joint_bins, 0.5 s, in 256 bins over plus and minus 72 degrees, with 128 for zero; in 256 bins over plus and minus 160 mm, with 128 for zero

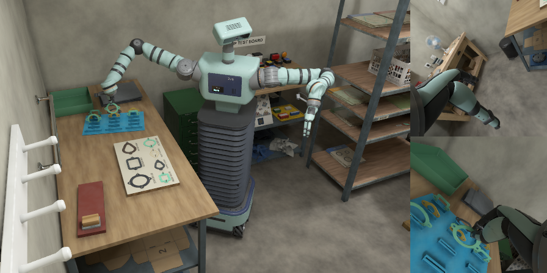R joints 60 117 -87 98 -130 113 -67, 207 -661 139, -11 -6 -99, -89 -44 12, 0, tips 13 35 104, 17 45 105, 3 45 105. L joints -50 75 66 131 106 -74 39, 322 458 224, 0 0 -100, -100 0 0, 81, tips 13 10 103, 18 -89 104, 3 -89 105. Torso joints 214. Base. Camera 1857 388 1126, -81 -23 -54, -28 96 1

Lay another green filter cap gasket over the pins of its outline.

128 129 129 131 128 128 126 0 128 128 128 128 128 128 128 128 128 128 128 128 128 128 128 128 255 128 128 128 128 128 128 128 128 128 128 128 128 128
